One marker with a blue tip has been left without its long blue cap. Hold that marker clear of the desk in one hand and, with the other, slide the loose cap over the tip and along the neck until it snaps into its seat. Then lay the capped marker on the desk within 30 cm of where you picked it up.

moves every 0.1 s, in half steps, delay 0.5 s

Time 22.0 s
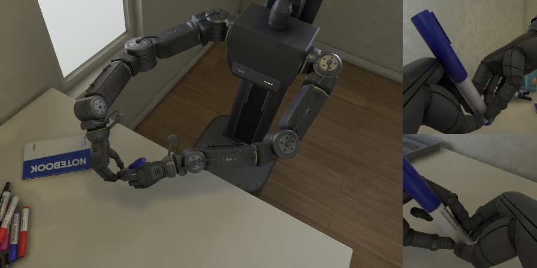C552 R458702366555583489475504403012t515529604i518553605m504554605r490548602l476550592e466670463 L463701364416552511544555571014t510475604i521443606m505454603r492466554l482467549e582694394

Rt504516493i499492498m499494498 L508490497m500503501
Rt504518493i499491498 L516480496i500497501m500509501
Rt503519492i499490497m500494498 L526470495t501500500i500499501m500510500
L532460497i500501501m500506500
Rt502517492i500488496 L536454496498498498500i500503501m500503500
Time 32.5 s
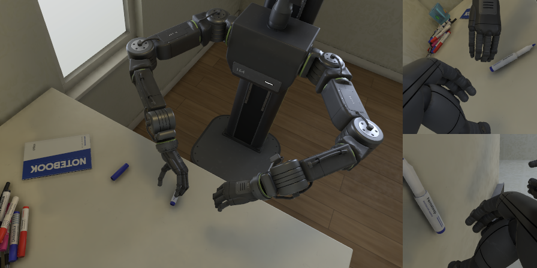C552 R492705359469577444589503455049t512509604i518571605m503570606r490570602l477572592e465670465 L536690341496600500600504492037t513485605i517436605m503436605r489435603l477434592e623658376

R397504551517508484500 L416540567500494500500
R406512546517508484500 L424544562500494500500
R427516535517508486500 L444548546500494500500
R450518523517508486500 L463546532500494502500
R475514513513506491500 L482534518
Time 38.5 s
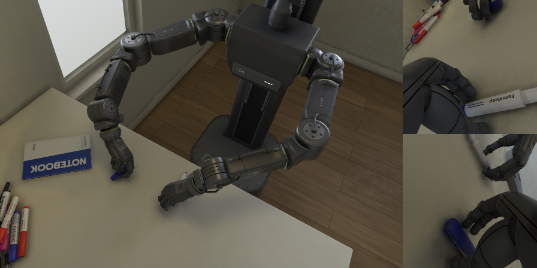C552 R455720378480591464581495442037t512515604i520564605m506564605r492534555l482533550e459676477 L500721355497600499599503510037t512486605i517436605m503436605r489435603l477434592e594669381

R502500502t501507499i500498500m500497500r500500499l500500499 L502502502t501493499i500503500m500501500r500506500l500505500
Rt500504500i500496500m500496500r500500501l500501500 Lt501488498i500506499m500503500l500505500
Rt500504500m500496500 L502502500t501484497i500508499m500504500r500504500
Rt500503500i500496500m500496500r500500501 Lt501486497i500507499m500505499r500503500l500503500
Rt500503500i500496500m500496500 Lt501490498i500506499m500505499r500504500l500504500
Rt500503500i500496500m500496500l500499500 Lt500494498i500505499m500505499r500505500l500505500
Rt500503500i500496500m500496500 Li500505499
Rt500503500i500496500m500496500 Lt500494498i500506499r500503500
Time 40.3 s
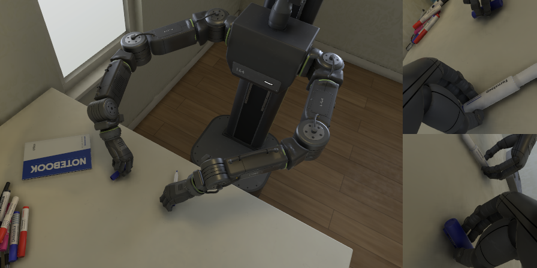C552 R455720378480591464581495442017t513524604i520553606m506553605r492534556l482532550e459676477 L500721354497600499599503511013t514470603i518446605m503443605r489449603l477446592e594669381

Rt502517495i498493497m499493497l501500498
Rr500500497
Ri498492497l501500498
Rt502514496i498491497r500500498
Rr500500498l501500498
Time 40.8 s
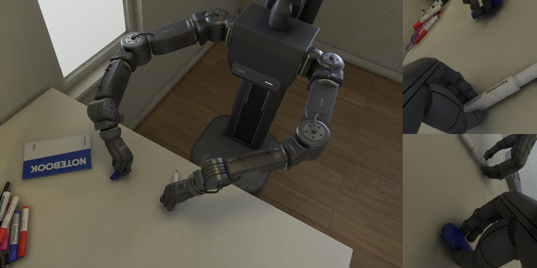C552 R455720378480591464581495442014t512523604i520549606m505551605r492534556l482533550e459676477 L500721355497600499599503510013t513470603i517446605m503443605r489450602l476448592e594669381

Rr500500498l500500498
hold
Rr500500498l500500498
R502498500 L502498502
R506482501500500498500 L502488502
R515462505502498496500r500501498l500501499 L502478502502500502500
R533442513503494490500t502509498i499493498m500498500 L504468500506500503500
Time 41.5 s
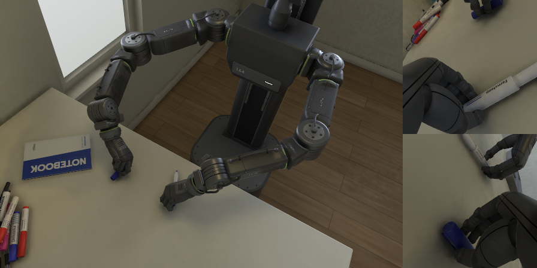C552 R455720378480591464581495442012t512525604i520549606m505550604r492534551l482533546e459676477 L500721355497600499599503510013t513470603i517446605m503443605r489450602l476448592e594669381

R552432519506490481500l500501499 L506464499511502507500
R575428525506488475500m500497499r500501499l500501499 L508462499515502509500
R591428529507486473500t502511497i499492497m500496498 L508462499519504510500
R604436534507486473500t502513496e493484515 L510462497521504512500
R610440535507486473500t502515496i498491497m500495498r499501499e495488511 L512464497523504514500
R614446533507486473500e497490508 L516468494523504514500
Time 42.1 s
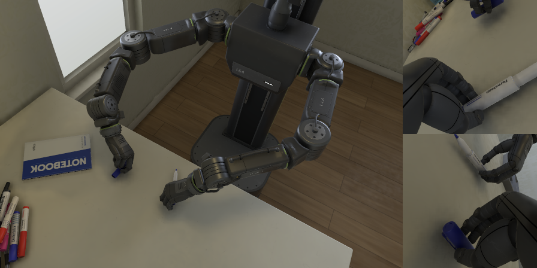C552 R458714379485592465582492444013t512525604i520549606m505551605r492534548l482534544e458674479 L500718355496600502599504511013t513470603i517446605m503443605r489450602l476448592e595668381

R616452533507486473500 L518474494523504514500
R619458528509486471500 L518482496522502514500
R617462524509484469500 L518488496521502512500
R604472516509484467500 L516494496519502510500
R583482506509484467500 L516498496517502510500
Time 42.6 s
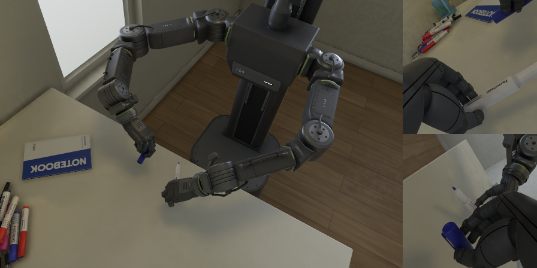C552 R480699386507595469585478451012t512525604i520549606m505550604r492535547l482535543e457670482 L501709354487598517599511509013t513470603i517446605m503443605r489450602l476448592e596670380

R554492497507486471500 L514500499513502509500
R529500489504490478500t502511496i499492496m500496498 L512500499511502507500
R513502491503494488500t502509497i499493497m500497499e510510479 L508500499
R506502497501496494500e505502489
R502498502i499494498m500498499
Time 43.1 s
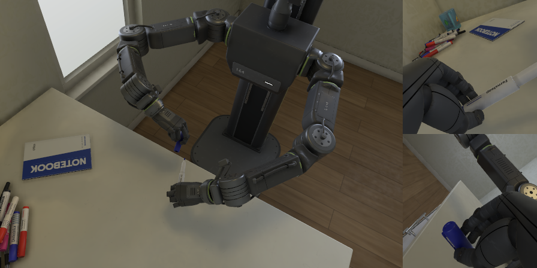C552 R505691391531592477583462459012t512525604i520550606m505550605r491536547l482535543e458672479 L504706353479592534598519509013t513470603i517446605m503443605r489450602l476448592e598673380

hold
hold
hold
hold
L502498504
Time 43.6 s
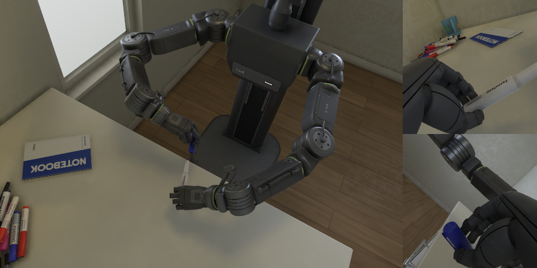C552 R511691390544588482580453463012t513524604i520549605m505550605r491536547l482535543e460675476 L505706353476589539597522510013t513470603i517446605m503443605r489450602l476448592e598675380

L503498506
hold
hold
hold
R500500498498504502500
R497502494496506504500
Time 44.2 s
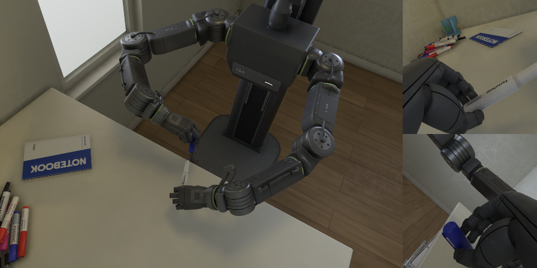C552 R511691390544588482580453463012t513525604i521549605m505550604r491536547l482535543e460675476 L505706353476589539597522510013t513470603i517446605m503443605r489450602l476448592e599675380

R497504490496508504500
R497504486496506502500
R496504484496504502500
R498506484
R498508482
R498508480
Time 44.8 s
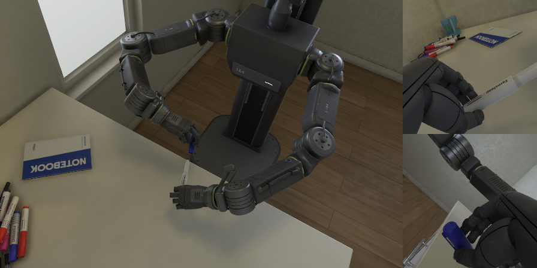C552 R510691389542589480580454462012t513525604i521549605m505550604r491536547l482535543e460674476 L505706353476589539597522510013t513470603i517446605m503443605r489450602l476448592e599675380

R498508478
R497510474
R497510472
R497512470 Lt500489496m501505498r500501500l500501500
R497510472
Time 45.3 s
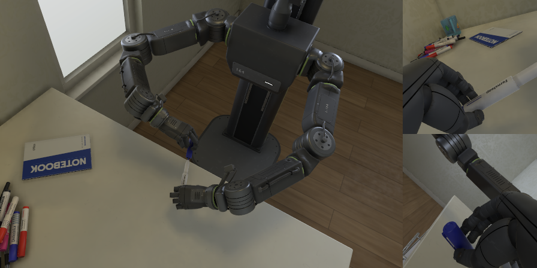C552 R509693385541589478579454460012t513525604i521549605m505550604r491536547l482535543e461675473 L505706353476589539597522510013t513470603i517446605m503443605r489450602l476448592e599675380

R497510474
hold
R501502494
hold
Rt503510497m500497498
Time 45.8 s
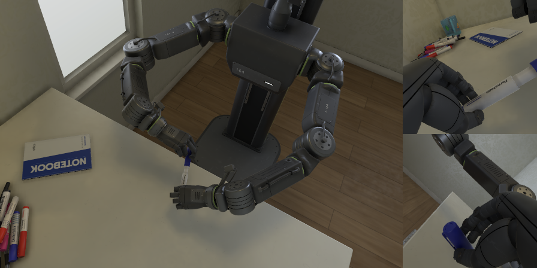C552 R508695378541589478579454461012t513525604i521549605m505550604r491536547l482535543e464677467 L506706353476589539597522510013t513470603i517446605m503444605r489450603l476449592e599675380

hold
Rt502508498i499496499m500497499
Rt500503499i500498499m500499500
Rt499499500i500501500m500501501
Rm500502500
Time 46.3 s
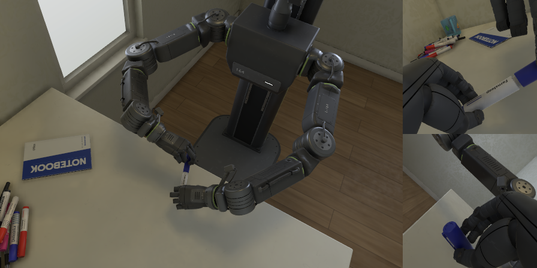C552 R508696376540589478579454460012t513525604i521549605m505550604r491536547l482535543e465677465 L506706353476589539597522510013t513470603i517446605m504444605r489451602l476449592e599675380

Rt499498500i500502500m500503500
Rt500498500i500502500m500503500
Rt500494500i500507500m500506500r500499501l500500501
Rt500491500i500513500m500510501r500498503l501498502
Rt500493501i499511500m500509501r500499505l500499504
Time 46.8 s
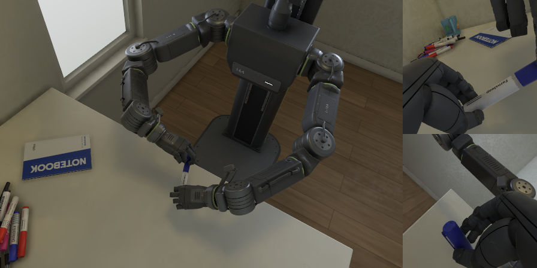C552 R508696376540589478579454460015t513523604i521550606m506551605r491536547l482535543e465677465 L506706353476589539597522510013t513470603i517446605m504444605r489451602l476449592e599675380

Rt500497500l500499503
Rm500503500r500500502
Rr500500502l500500501
R500496500t500499500i500501500m500502500l501500501
R492486499t500498500l501500501
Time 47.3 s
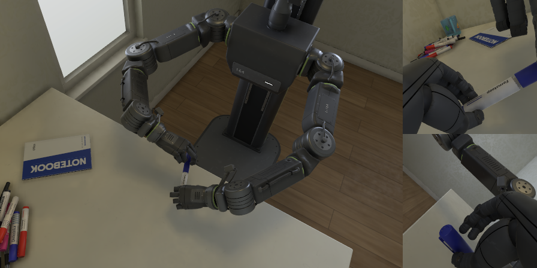C552 R508696376540589478579454460031t513516604i521560606m506560605r491534549l482534544e465677465 L506706353476589539597522510013t513470603i517446605m504444605r489451602l476449592e599675380

R482472500r500500502l501500501
R473454509l500500501e494470501
R472440519l500500501
R479438534r500500501l500500501
R488446545l500500501
R496466537
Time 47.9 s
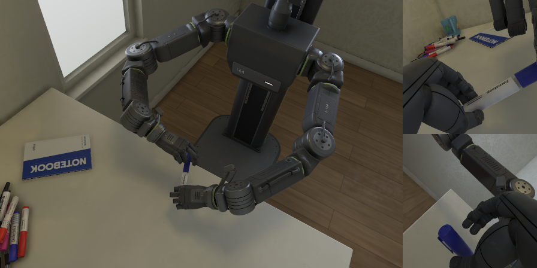C552 R507695375540589478579454460038t512514604i520565606m506565605r491534553l482533548e465676465 L506706353476589539597522510013t513470603i517446605m504444605r489451602l476449592e599675380

hold
Rl501500501
hold
hold
R504496498496504500500 L504496500504496502500
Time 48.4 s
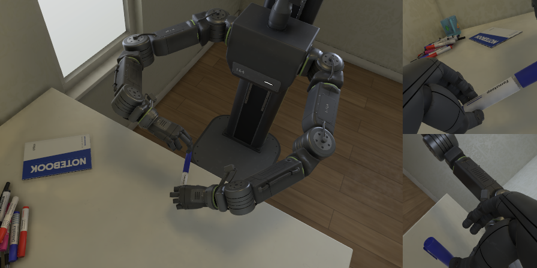C552 R502683381540589477579454460039t512513604i520565606m506565605r491534555l482533549e461670471 L506706353476589539597522510013t513470603i517446605m504444605r489451602l476449592e599675380

R506492495490508499500 L508496495508492503500
R509490489484510500500 L513494491515486505500
R511490487478514498500 L515492488519482506500
R512490483474516499500 L517490484523480508500
R512488479470520499500 L518488482525476508500
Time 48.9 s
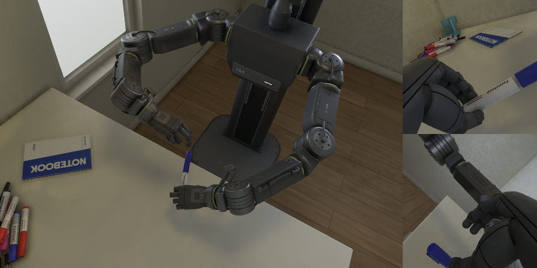C552 R502682382540589478579454460039t512513604i520565606m506565605r491534555l482533550e461670471 L505706353476589539597522510013t513470603i517446605m504444605r489451602l476449592e599675380

R512486477468520499500 L520490482527474507500
R514486477468522499500 L522488482527474509500e534510495
R514486478466522499500 L522488480527474509500e534508497
R514486478468520499500 L520490482527474509500
R512486481470518499500 L518492484525476508500
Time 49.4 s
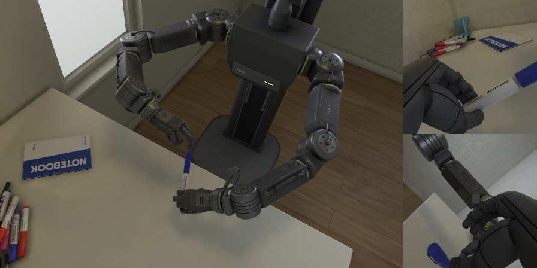C552 R503680378538584461575447460039t512513604i520565606m506565605r491534555l482533550e460673475 L508705350467582547594524525013t513470603i517446605m504444605r489451602l476449592e604677379

R510488483474516499500 L517492486523478508500
R509490485478514498500 L515492488519482506500
R507494489482512500500e502506498 L511492491515486505500
R507496493e502500496
Re502500496 L504496500
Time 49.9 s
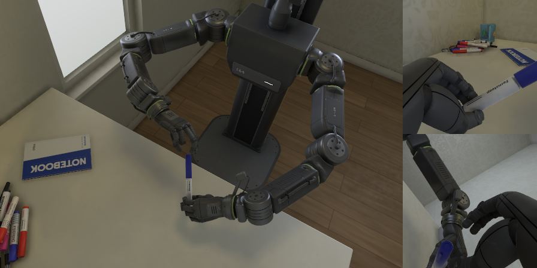C552 R506677372530571436569437463039t512513604i520565606m506565605r491534555l482533550e459677478 L511702346452568555585521548013t513470603i517446605m504444605r489451602l476449592e612680378

R502498502
hold
hold
hold
R505508491i500499500m500499500
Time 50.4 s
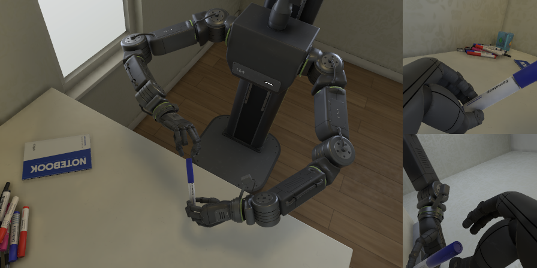C552 R507675369523561424565432466039t512513604i520565606m506565605r491534555l482533550e459678478 L513701344443560556578518560013t513470603i517446605m504444605r489451602l476449592e616681378

R510520481t500501500
R513534471
R513540465
R512544463
R510540463
R509534469
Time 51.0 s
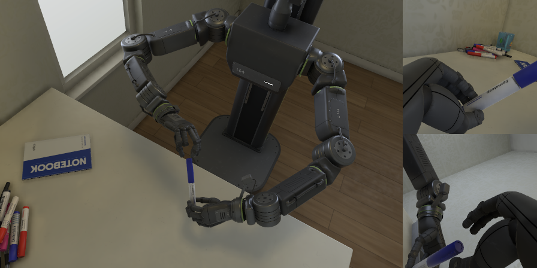C552 R507677367524561424565432466038t512513604i520564606m506564605r491534555l482533550e460679477 L514701344443560556578518560013t513470603i517446605m504444605r489451602l476449592e616681378

R508528477
R505514487
hold
hold
Rt500502500i500496500m500497500
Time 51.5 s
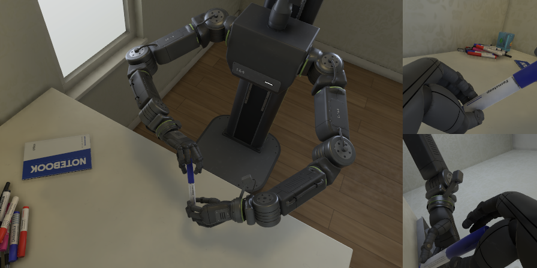C552 R510686359524561424565432466037t513514604i520564606m506564605r491534555l482533550e465686469 L514701344443560556578518560013t513470603i517446605m504444605r489451602l476449592e616681378

Rt500505500i500494500m500495500
Ri500494500m500495500
Rt500504500i500494500m500495500
Rt500504500i500494500m500495500
Rt500504500i500494500m500495500 Lt501489496i501507498m499504499
Rt500504500i500494500m500495500
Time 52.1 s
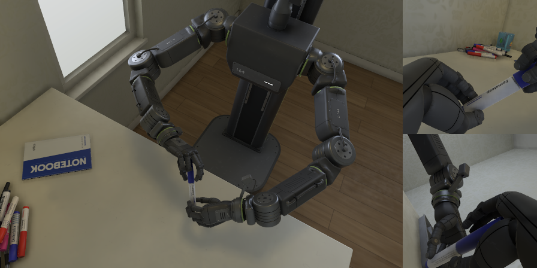C552 R510688357523561424565432466033t513516604i520561606m506562605r491534555l482533550e467688468 L514701344443560556578518560013t513470603i517446605m504444605r489451602l476449592e616681378

Rt500504500i500494500m500495500
Rt500504500i500494500m500494500
Rt500504500i500493500m500494500
Rt499500500i500493499m500499499
Rt500505498i499497498m499497498
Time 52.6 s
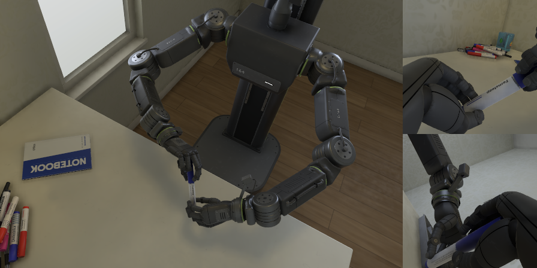C552 R510688357523561424565432466019t513522604i520552606m506554605r491534555l482533550e467688468 L514701344443560556578518560013t514470603i518446605m503443605r489451602l476449592e616681378

Rt501511497i499497498m499495497r500500498l500500498
Rt502514496i499498498m499494497
Rt501510498i499498499m500495498r500500497
Ri499497499m500493498l501500498
Rt499508498r500500498
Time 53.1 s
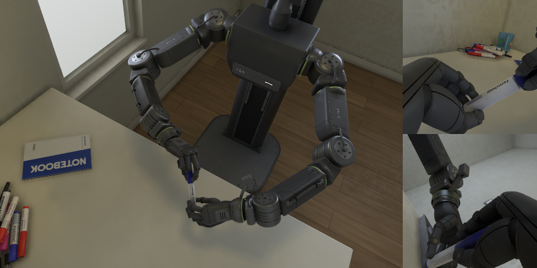C552 R510688357523561424565432466011t512523605i520543605m506550605r491534555l482533550e467688468 L514701344443560556578518560013t514470603i518446605m503444605r489451602l476449592e616681378

Rr500500498l501500498
hold
Ri500498499r500500498l500500498
hold
hold
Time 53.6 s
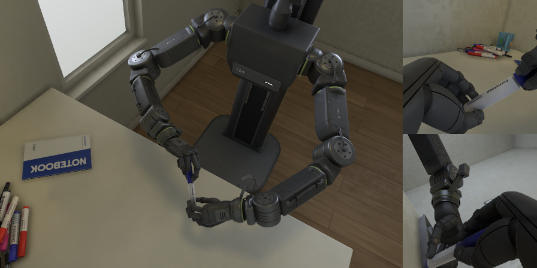C552 R510688357523561424565432466008t514526604i519544605m505551606r491534552l482533547e467688468 L514701344443560556578518560013t514470603i518446605m503444605r489451602l476449592e616681378

Rm500493496r500501498l500501498
R498498502
hold
hold
Rt499509497i499499500r500501499l500501499
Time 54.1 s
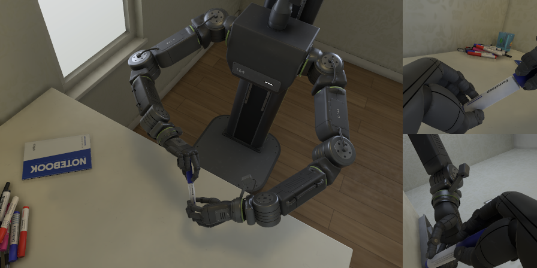C552 R510688357523561424565432466008t513526604i520543604m505551606r492534550l482533545e467688468 L514701344443560556578518560013t514470603i518446605m503444605r489451602l476449592e616681378

hold
hold
R502500502t499504499i500499500m499496499 Lt500485494i499509497m501505498
R504504498t501500500m500499500r500499501l500499501e502496496
R504506496e505498489 Lm501506499
R503508494t500501500e507502489 Lt501485494
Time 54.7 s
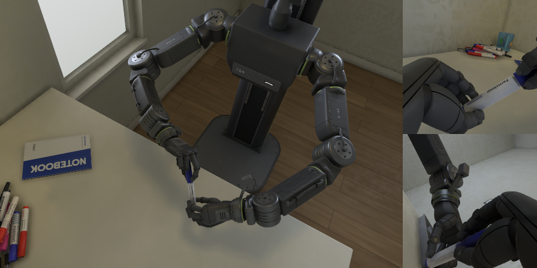C552 R510688357523561424565432466008t513526604i520544605m506551605r492535548l482535543e467688468 L514701344443560556578518560013t514470603i518446605m503444605r489451602l476449592e616681378

R505510491m500499500e511510489 Lm500506498
R505510491e511510489
R505510491m500499499e511510489
R503508494i500500499e509508491
R503510492t500502500m500498499e511510489
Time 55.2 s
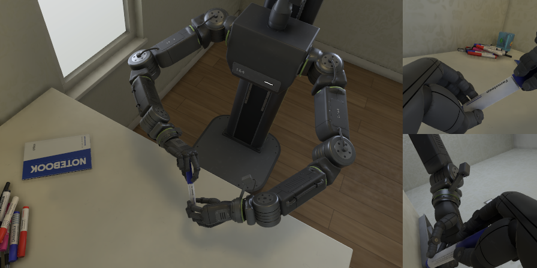C552 R510689356523561424565432466010t514525604i520544605m506551606r492535548l482534543e467687467 L514701343443560556578518560012t513469603i518446605m503444606r489451602l476449592e616681378

R503510492e511510491
R505512489t499503499e515512484
R505514489m500498499 L499494506t505486495i499510497r501502499
R505514489m500498499
R505516487i500499500 Lt506487495i499511497m501507498r502506498
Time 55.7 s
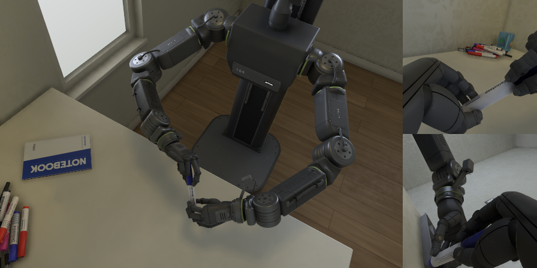C552 R511691354524561424565432466010t513525604i520543605m506551605r492534548l481534544e469689466 L514701343443560556578518560012t511469603i518446605m503444605r489450603l476449592e616681378

R507518487t500503499
R507520485t499503500i500502501m499498500r500499507l501499506 Lt503488495r502505498
R507520485t500507499i499500500m499496499r500499506
R500498502500500500500t500511497i499497499m499494498r500500503l501500503 L500498502500500500500
R501496506t500512496i499496498m499493497r500500498l500500498
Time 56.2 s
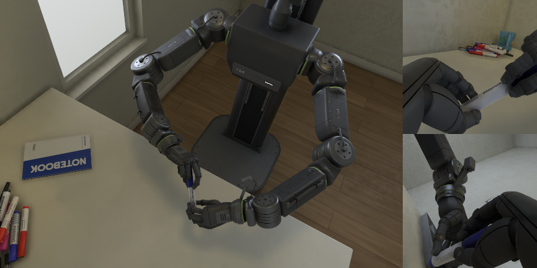C552 R511692353524560424565432466009t513525604i520544604m506551605r492534548l481534544e470690464 L514702343443560556578517560012t512468603i517445605m503443606r487448603l476449592e616681378

R500496504500500500500t500512496i499495498m499492497l500500498
Rr500500498l500500498
Ri499497499r500500498l501501498
Rm500493497r500500498
R500500502t500509498i500499500m500494498r500500498l500500498 Lt501488496i500510497r502503499
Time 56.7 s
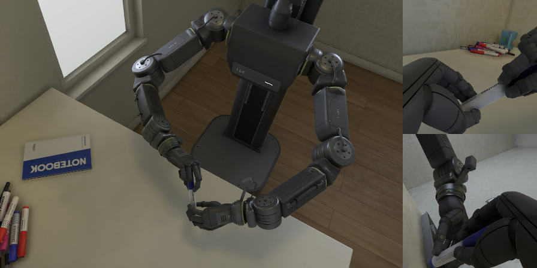C552 R511693352523560424565432466007t513527604i520544604m506551606r492534553l482533548e470690464 L514702342443560556578517561012t512468603i517445605m504443606r488449603l476449592e616681378

R500498504t500506498m500495498r500501498l500500498
R499496506t499505499i501500500m500496498 Lt501489496i500509497m500506498
R499494508t499504499i500501500r499502500l500500501 Lr501503499
R497492508t499503499m500497498r499501501 Lt501490496
R499492506r500500502l500500503 Lt500491497i499507498m500505498r501502499
Rt499502499r500499503 Lt500494498i499506499m499504499
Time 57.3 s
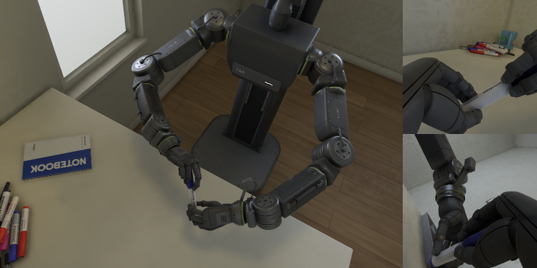C552 R511693352524560424565432466008t513527604i519544605m505551606r492534550l482534544e470690464 L514702342443561556578517560012t512468603i518445605m504443606r488448603l476449592e616681378

Rt499502500l500500502 Lt499494498r501501500
Rr500500502l500499502
Rt499504499
Rt499503499m499497499
Rt500501500m500499500l500501500
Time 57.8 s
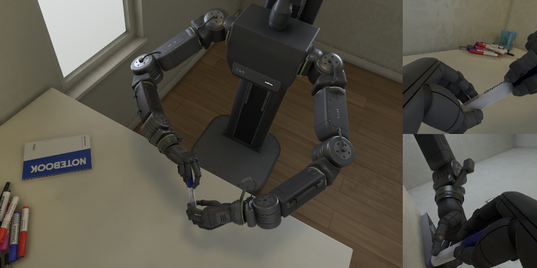C552 R511692353524560424565432466009t513526604i520545605m506552606r492535550l482534546e469690465 L514702342443560556578517560012t513469603i518445605m504443606r489449603l476449592e616681378

Rt500499500m500501500r500500499l500501499
Rt500498500i500501500
Rt500498500i500502500m500502500
Rt500497500i500503500m500503500
Rt500496500i500506500m500505500
Rt499493499i500513500m500507499r500500502l500500501
Rr500499502l501499502
Rt499498500r500499502
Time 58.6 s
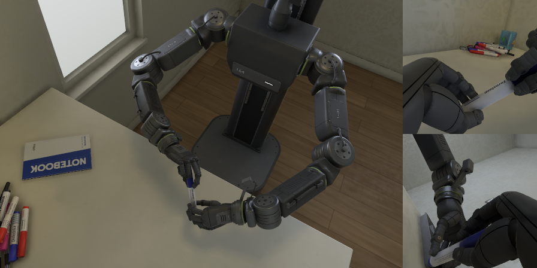C552 R511691353524560424565432466013t514524605i520546605m506553606r492534552l482534547e469690465 L514702342443560556578517560013t513470603i518445606m503443606r489449603l476449592e616681378

Rm500501500r500500502l501499502 Lt498493497i500505498m501504498r500501500
R499490510t500496500i500507500m500505500
R496480521t500490500i500512500m500511500l500500501
R491466531t500488500i500512500m500512500r500500501
R488456541 Li500503499m500503499r500501500
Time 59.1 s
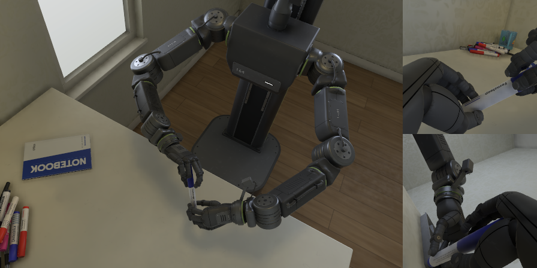C552 R511691353523560424565432466030t513517604i520559605m506560605r492534554l482533549e469690465 L514702342443561556578517560013t512470603i518446606m503443606r489449603l476449592e616681378

R485446554502500500500t500496500 L500502500496500498500
R480440564e461454552 L498506498491502495500
R469444569 L494508497485504491500
R459454572 L488508499481506488500
R454470565 L480508504474508484500t501492497r501501499
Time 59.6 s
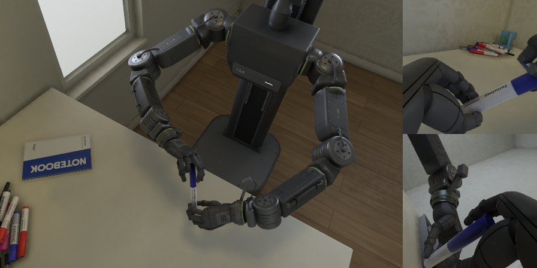C552 R509687358523560424565432466052t513507605i520572605m506572605r492534555l482533550e466686469 L514702342443560556578517560013t511471603i518447605m504443606r488449603l476449592e616681378

R457484555 L475508507470510481500
R469494535 L467510511466512477500
R486498520 L465510512464512478500
L463514516461512476500t500490497i499505499m500504499
L465516516462510478500t500491497i499504499
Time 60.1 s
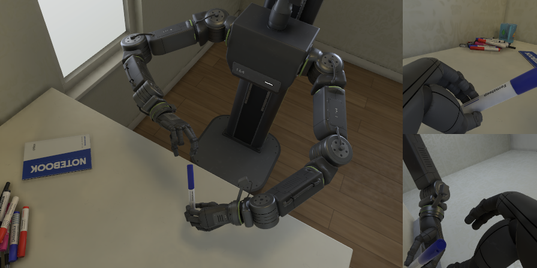C552 R502676373523561424565432465054t513506605i520572605m506573605r492534555l482533550e458679483 L512705341450570550581518555013t511470603i518446605m504443606r488449603l476449592e612679378

L469518515462510478500
L473522515464510478500t500492498
L479524512464512478500e463478510
L485526512466510479500e469478507
L491528509472508483500
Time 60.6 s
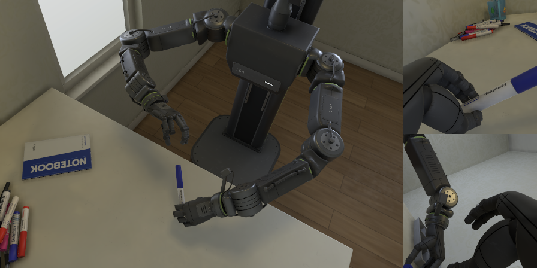C552 R498675377523561424565432465054t513506605i520572605m506573605r492534555l482533550e457680488 L505708343468589531589517542013t512470603i518446605m504443606r489448603l476449592e603673378

L493528509478506486500
L497530506487506491500
L500528504
L502522502498500498500
L502514502
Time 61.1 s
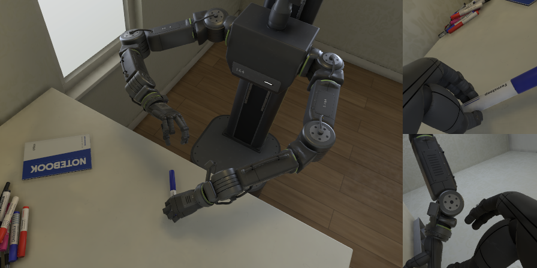C552 R498675377523561424565432465054t513506605i520572605m506573605r492534555l482533550e457680488 L500715345485599507594512531013t511470603i518446605m504443606r489448603l476449592e596668380

L502506502
hold
hold
hold
hold
